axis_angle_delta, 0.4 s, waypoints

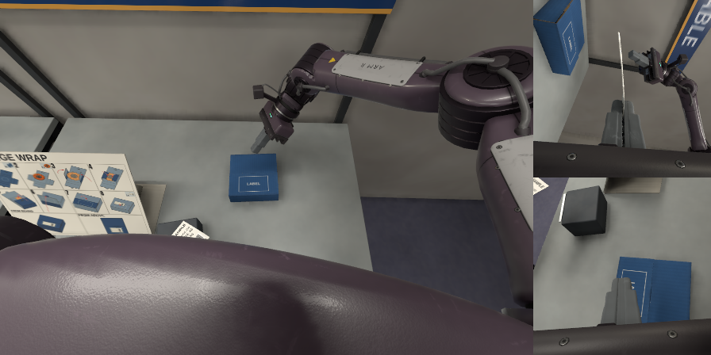R 481 117 230, -41 48 -77, 88 45 -18, 0. L 194 191 212, 94 -35 -4, 7 7 99, 0. Base. Head 12 62. Camera 112 11 772, 46 9 -88, 20 -98 0

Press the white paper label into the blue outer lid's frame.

right position: 0.2 0.2 0.0; rotation: -0.82 0.56 -0.02 0.1; gripper: 0.0
left position: 0.2 0.2 0.0; rotation: -0.90 0.36 -0.25 0.1; gripper: 0.0
base: -0.4 -0.8 1.8
